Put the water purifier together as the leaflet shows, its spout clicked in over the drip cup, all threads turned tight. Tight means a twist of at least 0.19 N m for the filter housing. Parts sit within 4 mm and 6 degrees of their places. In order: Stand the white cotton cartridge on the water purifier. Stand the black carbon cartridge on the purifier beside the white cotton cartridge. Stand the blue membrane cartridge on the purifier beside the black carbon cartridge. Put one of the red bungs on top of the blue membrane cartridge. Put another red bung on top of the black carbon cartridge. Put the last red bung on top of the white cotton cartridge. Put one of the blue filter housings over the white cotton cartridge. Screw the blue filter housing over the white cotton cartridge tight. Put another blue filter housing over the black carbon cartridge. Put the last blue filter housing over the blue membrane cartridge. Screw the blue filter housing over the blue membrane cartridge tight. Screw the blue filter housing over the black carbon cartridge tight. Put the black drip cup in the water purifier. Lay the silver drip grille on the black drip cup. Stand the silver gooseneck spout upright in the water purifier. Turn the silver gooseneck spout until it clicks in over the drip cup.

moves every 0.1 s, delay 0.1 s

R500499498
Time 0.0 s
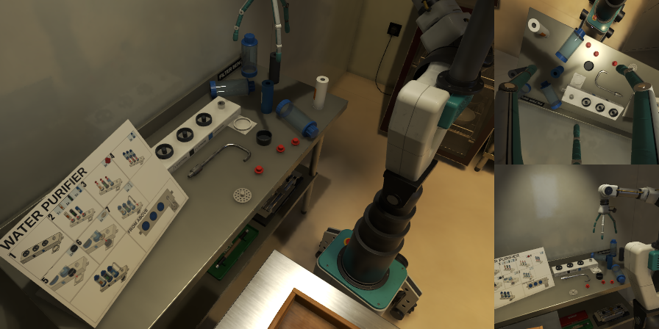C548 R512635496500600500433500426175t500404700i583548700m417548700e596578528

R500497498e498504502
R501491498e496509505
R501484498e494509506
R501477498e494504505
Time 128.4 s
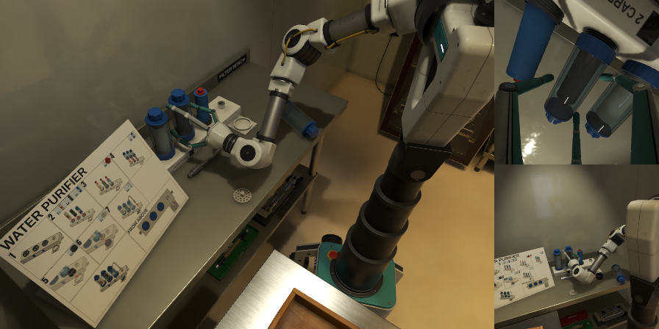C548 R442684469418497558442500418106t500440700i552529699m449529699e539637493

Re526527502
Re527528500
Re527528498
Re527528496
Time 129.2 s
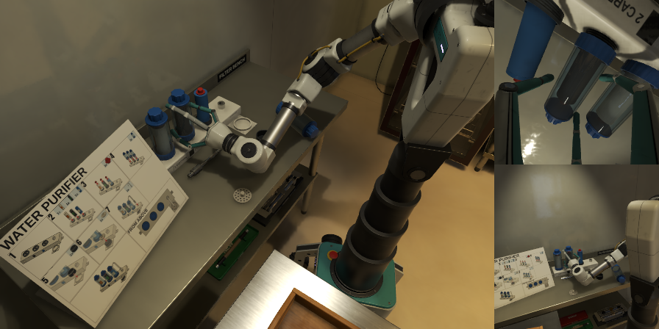C548 R442684469419498558442500419106t500440700i551530699m449529699e556654491

hold
hold
hold
hold
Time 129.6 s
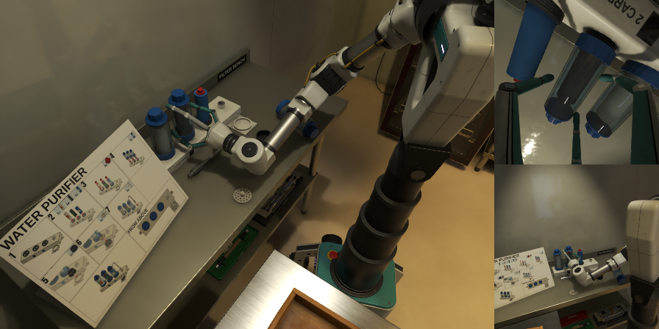C548 R442684469418498558442500418106t500440700i551530699m449529699e562660487

hold
R508493494t500496499i504502500m496503500
R516488488t500494499i505503500m495504500
R523483483t500495500m496503500
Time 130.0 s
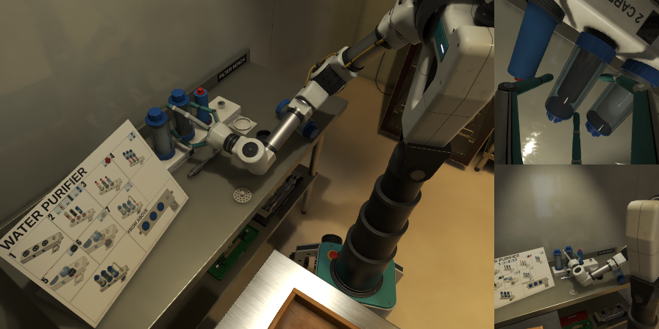C548 R444683468418498558442500418111t500438699i553531699m446531699e563660488

R527480481500498500500
R527478484499489495500
R527476488498479490500i501500500
R528477492500471485500
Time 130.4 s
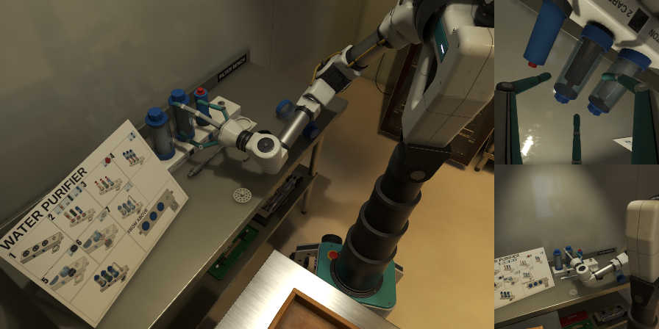C548 R452677462414501552448501414117t500434700i556532699m444533699e567661491

R529481492502467483500
R529485491506466482500e532448573
R528488490509466481500
R528491491512465482500
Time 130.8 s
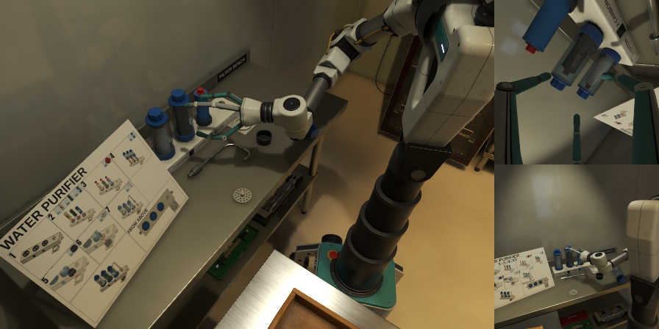C548 R461672458403520516486512402117t500434700i557532699m444533699e579649516

R529494491512464484500
R531496491510463487500
R533498490508462489500
R535501492507461491500
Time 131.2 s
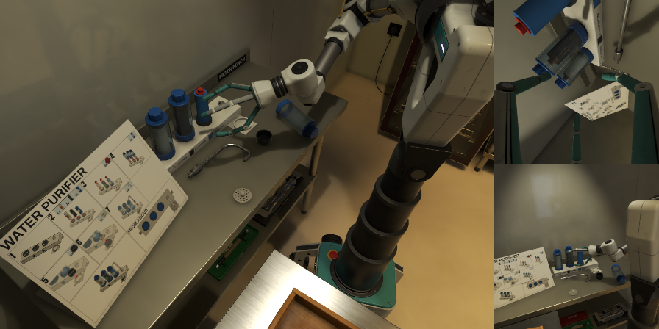C548 R472672452410538479532524408117t500434700i557532699m444533699e589627535

R538502496505460493500
R542503503505460495500
R544503510506460496500
R545503517508460497500e517466509
